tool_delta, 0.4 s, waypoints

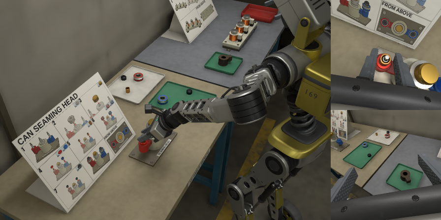R 478 681 1502, -93 34 -12, -16 -9 98, 110. L -89 886 907, -66 72 22, 31 -1 95, 29. Base. Camera 1004, -1 65 76, 100 1 0

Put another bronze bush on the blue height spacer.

R499500500 L528533466500499500500 B500500500
